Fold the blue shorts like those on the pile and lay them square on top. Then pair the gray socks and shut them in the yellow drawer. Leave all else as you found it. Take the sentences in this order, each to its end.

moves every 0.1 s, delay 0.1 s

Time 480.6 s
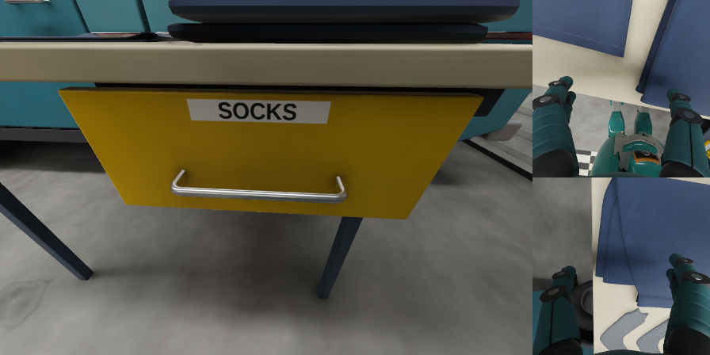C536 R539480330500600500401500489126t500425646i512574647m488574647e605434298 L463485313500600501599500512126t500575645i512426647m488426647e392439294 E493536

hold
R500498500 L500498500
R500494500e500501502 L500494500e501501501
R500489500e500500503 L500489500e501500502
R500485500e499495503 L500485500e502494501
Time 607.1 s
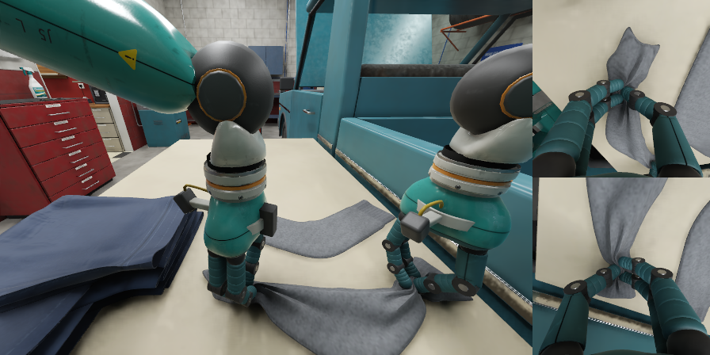C526 R547562296500600500450500586000t500491645i512504646m488504646e610505258 L487560295500600500539500592000t500508645i512495646m488496647e418473288 E500526

R500490503 L500491502e500491500
R500490503 L500490503
R500490505 L500489506
R500490507 L499490508
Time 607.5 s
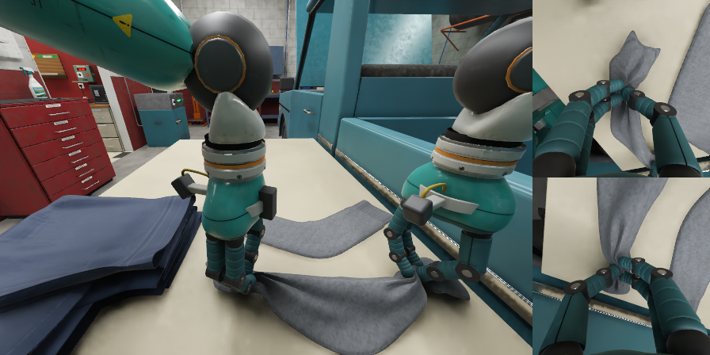C526 R547557298501600500450500586000t500491645i512504646m488504646e610503259 L487556296500600500539501592000t500508645i512495646m488496647e418470288 E500526

R500489509 L499490510
R500489511 L500489511
R499489512 L500489512
R499490512 L499490512
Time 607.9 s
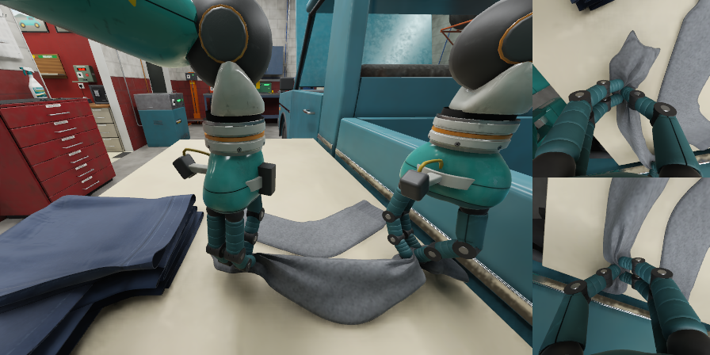C526 R547552302501600500450500586000t500491645i512504646m488504646e608501262 L487551301500600499539501592000t500508645i512495646m488496647e418467288 E500526

R500493507 L499494507
R500498502 L500498503
hold
hold
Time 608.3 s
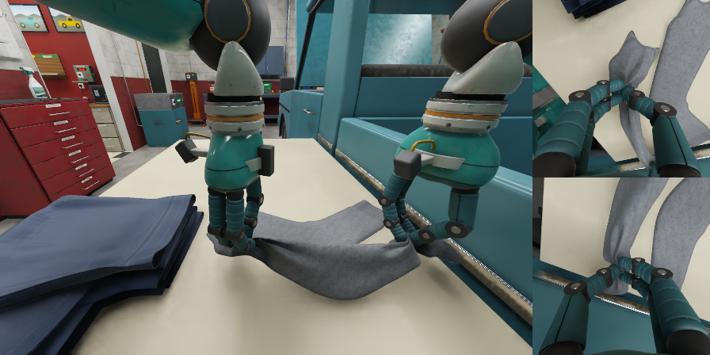C526 R547550305500600500450501586000t500491645i512504646m488504646e607500263 L486548304500600499539501592000t500508645i512495646m488496647e418467288 E500526

hold
hold
hold
hold
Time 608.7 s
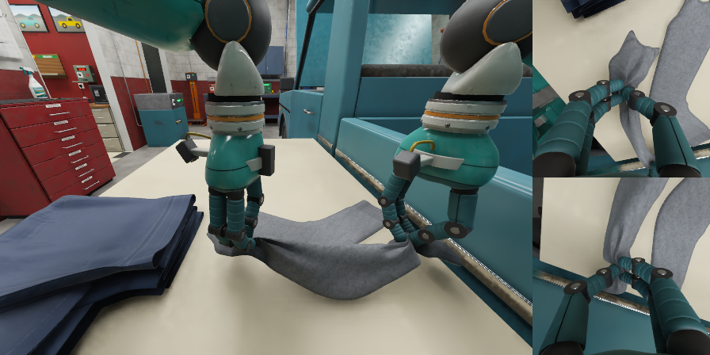C526 R547550305500600500450501586000t500491645i512504646m488504646e607500263 L486548304500600499539501592000t500508645i512495646m488496647e418467288 E500526

hold
R501497508 L500497507
R501495515 L500495515
R500495518501500500500 L500495519
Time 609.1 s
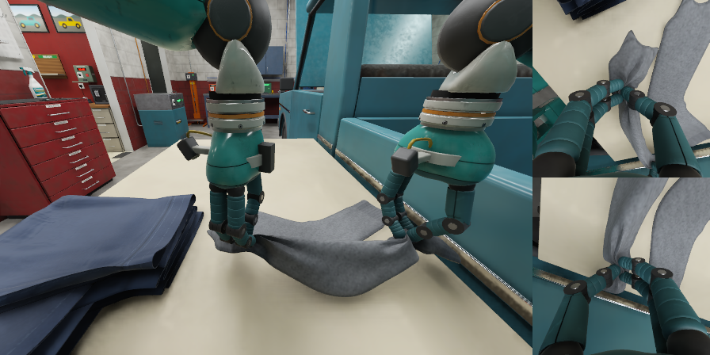C526 R547548308501600500450501586000t500491645i512504646m488504646e606499265 L486547307500600499539501592000t500508645i512495646m488496647e418466288 E500526

R499497518 L500497518501500500500
R499498518 L500498518
R500499517 L500499518
R500501518 L499501518
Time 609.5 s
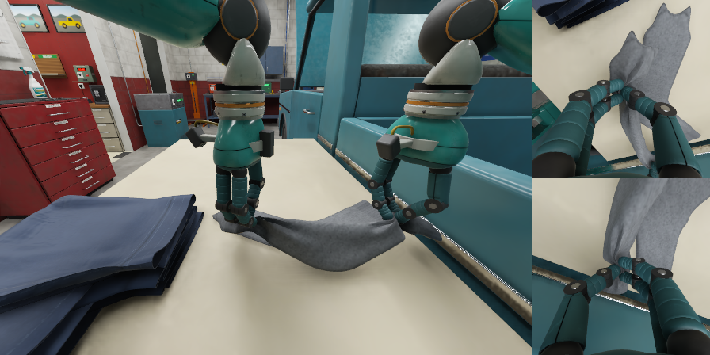C526 R547547316501600500450500587000t500491645i512504646m488504646e603498268 L486546315500600500539500592000t500508645i512495646m488496647e420467289 E500526

R499502518 L499503518
R499504518 L499505517
R499506517 L499506516
R499507515 L500507515
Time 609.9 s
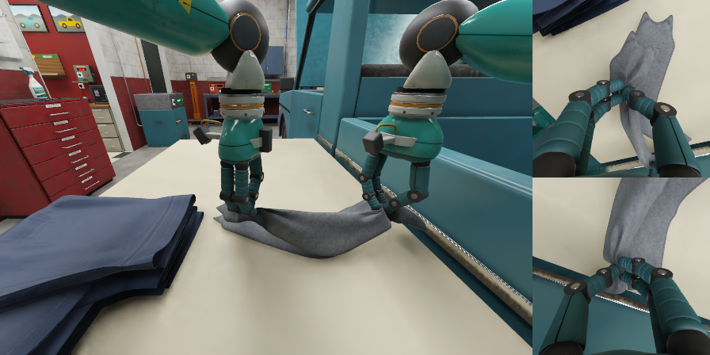C526 R546549324501600500450500586000t500491645i512504646m488504646e599498271 L486548322500600500539500592000t500508645i512495646m488496647e423469289 E500526

R499508513 L500508514
R500509513 L499509513
R500509512 L499510512
R499510510 L499510510
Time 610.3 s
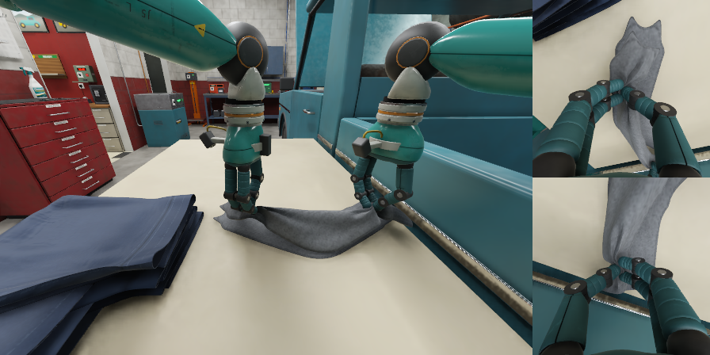C526 R546553329501600500450500586000t500491645i512504646m488504646e595499273 L486552328500600500539500592000t500508645i512495646m488496647e426473289 E500526

R500510509 L500510508
R500510508 L500510508
R500510507 L499510507
R500510506 L499510506
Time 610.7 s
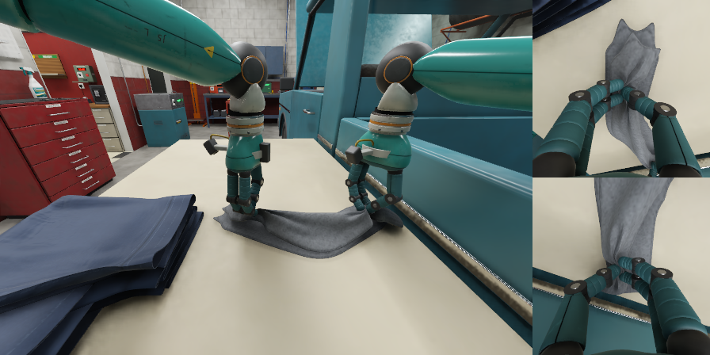C526 R546557333500600500450500586000t500491645i512504646m488504646e592500274 L486556332500600500539500592000t500508645i512495646m488496647e428476290 E500526

R500509505 L500510506
R500509505 L500509505
R499508504 L500508503
R500507503 L500507503
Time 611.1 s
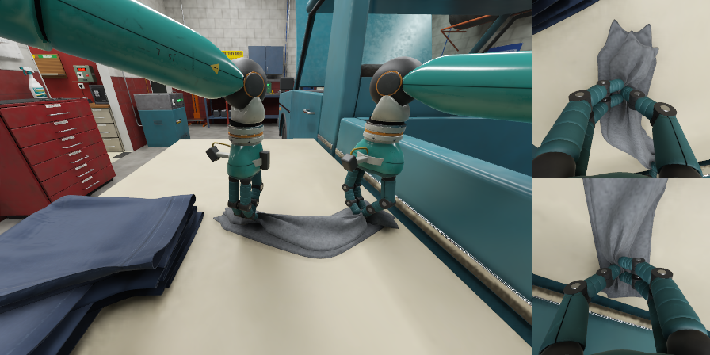C526 R546561335500600500450500586000t500491645i512504646m488504646e590502275 L486560334500600500539500592000t500508645i512495646m488496647e431479289 E500526

R500506502 L500506503
R500505501 L500505501
R500504501 L500504500
L500503500
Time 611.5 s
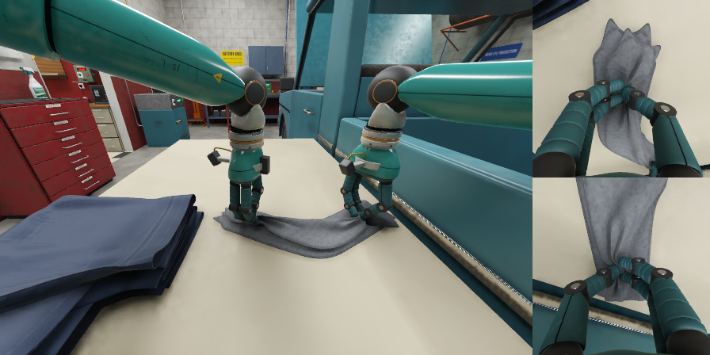C526 R546564336501600500450500586000t500491645i512504646m488504646e589502275 L486562334500600500539500592000t500508645i512495646m488496647e431480289 E500526

R500501500
hold
R500500500500501501500
hold
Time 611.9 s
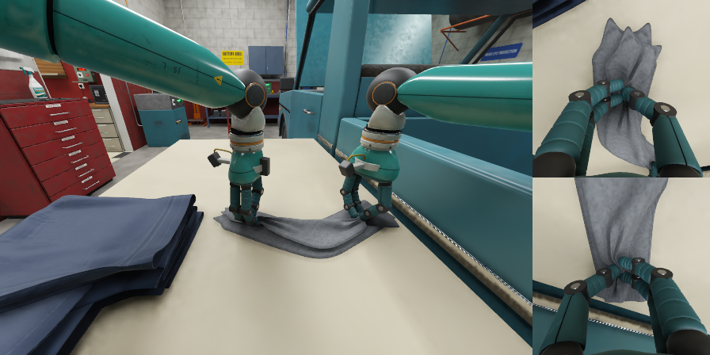C526 R546564336500600500450500587000t500491645i512504646m488504646e589503275 L486563335500600500539500592000t500508645i512495646m488496647e432481289 E500526

R500500500500500500500
hold
R500500500500497500500t500525485i500480489m500482490 L499500500500499500500t500474483i500519489m500520488
R500500501500493500500t500507495i500499497m500500497 L499500500500497500500t500492493i500502496m500502496
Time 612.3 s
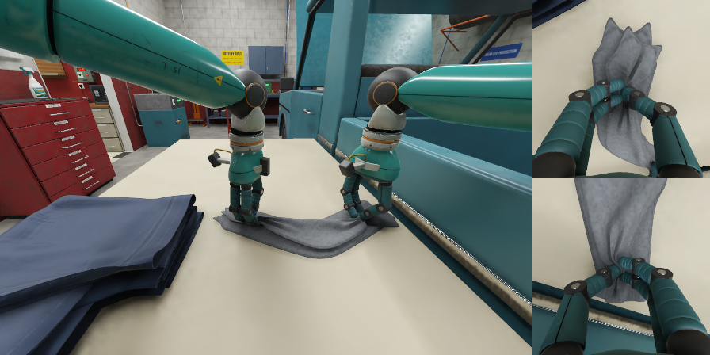C526 R546564336500600500450500587000t500491645i512504646m488504646e589503275 L486563334500600500539500592000t500508645i512495646m488496647e432481289 E500526

R500500501500490500500t500484500i500521500m500522501 L499500500500495500500t500515499i500481500m500481500
R500500501500488500500t500475501i500527501m500528501 L499500500500495500500t500524501i500476501m500476501
R500500501500491500500t500473502i500529501m500529501 L499500500500496500500t500527502i500474502m500473502
R500500500500496500500t500485501i500516500m500515500 Lt500515501i500486501m500485501
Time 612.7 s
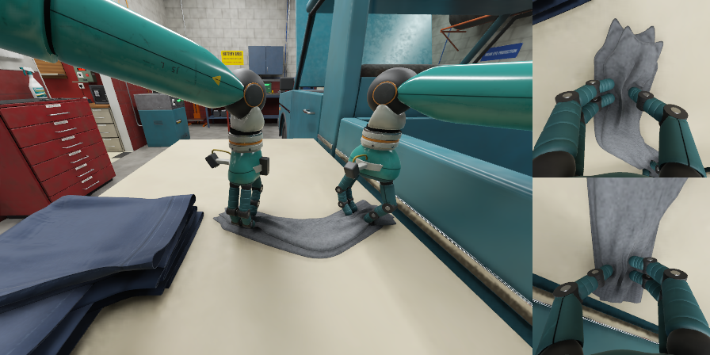C526 R546564336500600500437500578032t500474645i512523647m488524647e589502275 L485563334500600500533500595028t500524645i512478646m488479647e431481289 E500526

R500500500t500495500i500506500 L500499499500499500500t500505500
Lt500499500i500499500m500499500
R500500500500499500500t500501500 Lt500499500
Rm500499500 L500500500500499500500
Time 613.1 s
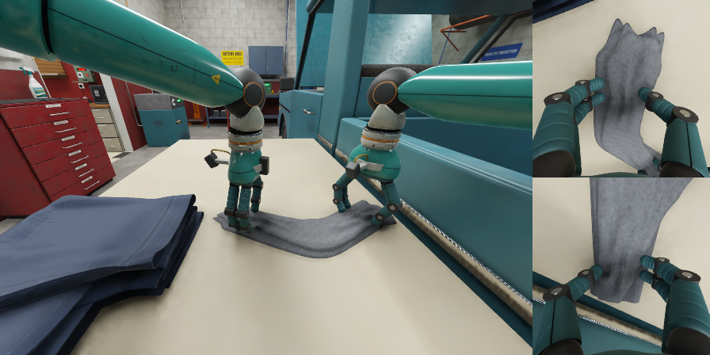C526 R546564336500600500435500576051t500465646i512534647m488534646e589502275 L485562334500600500531500595047t500532645i512469647m488469647e431480289 E500526

hold
R500499500
hold
hold
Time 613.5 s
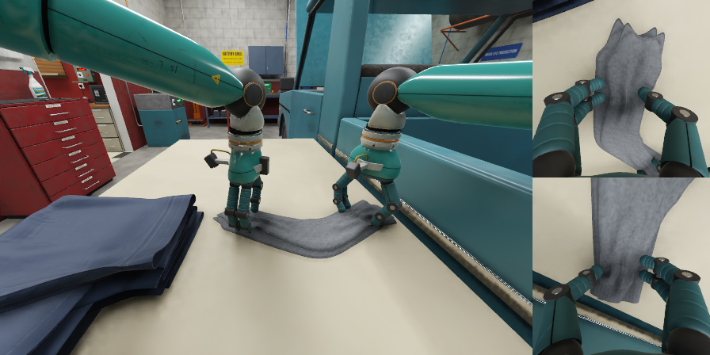C526 R546563336500600500435500576050t500466646i512533647m488533647e589502275 L485562334500600500530500595047t500532645i512469647m488469647e431480289 E500526

L499499500
R500500500500499500500
R500497500 L499497500500499500500
R500493500500499500500 L499495499
R499487499500498500500 L499490499
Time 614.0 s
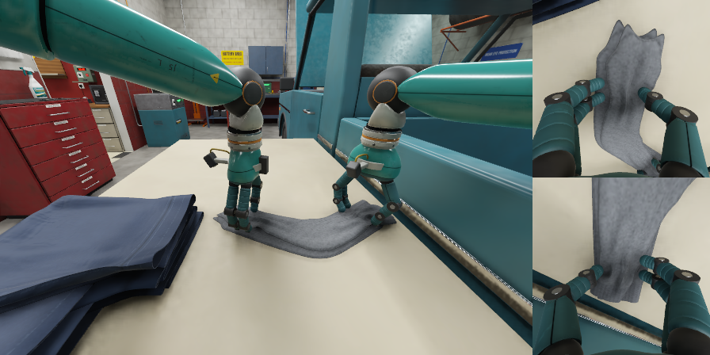C526 R546563336500600500434500575050t500466646i512533647m488533647e589501275 L485561334500600500529500596047t500532645i512469647m488469647e430479289 E500526

R498483498 L499485500
R498479498500498500500 L498480500
R498478498 L497478499
R497480498500498500500 L497478499
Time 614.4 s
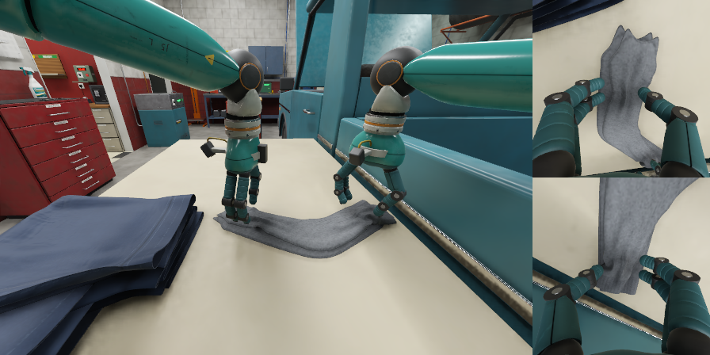C526 R545556335500600500432500574050t500466646i512533647m488533647e590499276 L484555334500600500529500596047t500532645i512469647m488469647e428476290 E500526

R497486497 L497479500
R496491497499495500500 L495481500499501500500
R495495497499489500500e500494502 L495483499499503500500
R493498496500486500500e500495502 L493484499500503500500
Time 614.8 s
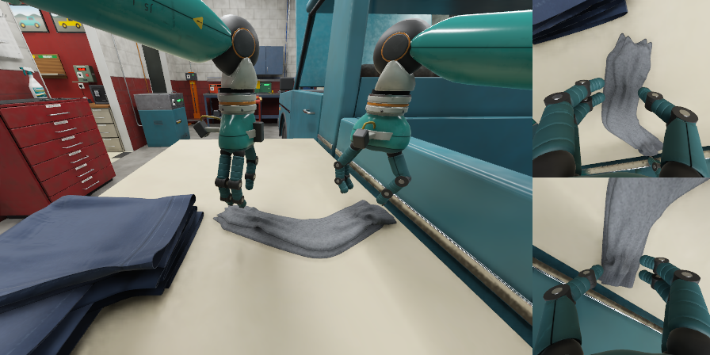C526 R544549334500600500429500571050t500466646i512533647m488533647e591496277 L483546333500600500530500595047t500532645i512469647m488469647e425471289 E500526

R492499495500485500500 L490484498500503500500
R490499495500484500500 L488484498500504500500
R488499494500484500500 L487484498500504500500
R486499493500484500500 L484484497500503500500
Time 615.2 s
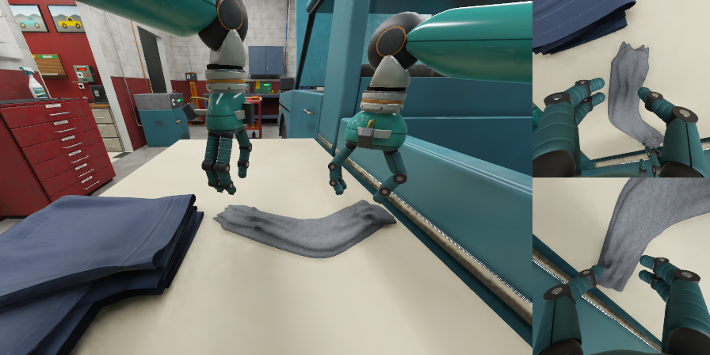C526 R540548332500600500415500553050t500466646i512533647m488533647e590494278 L479539333500600500535500594047t500532645i512469647m488469647e420466289 E500526

R484499492500485500500 L482484497500503500500
R482499492500485500500 L481485497500504500500
R481499491500484500500 L480485497499504500500
R480500491500484500500 L478485496499504501500e482487493
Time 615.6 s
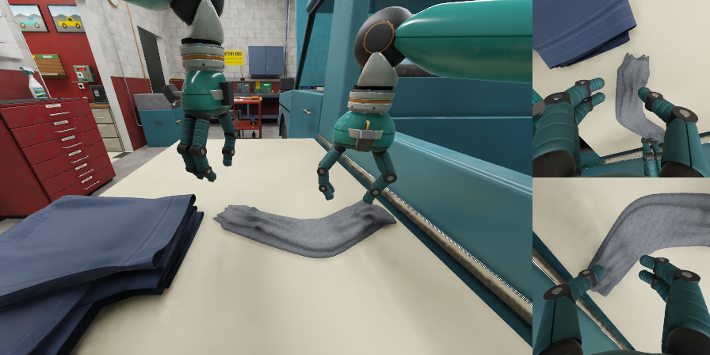C526 R532548329500600500404500528050t500466646i512533647m488533647e587495279 L470531331500600500541500591047t500532645i512469647m488469647e411461286 E500526

R479500490500485500500 L476485496500503501500e481487491
R478500489500485500500 L475486496500503500500e479490490
R477498490500485500500 L475485496500504500500
R482501491500488500500 L480491497499503500500
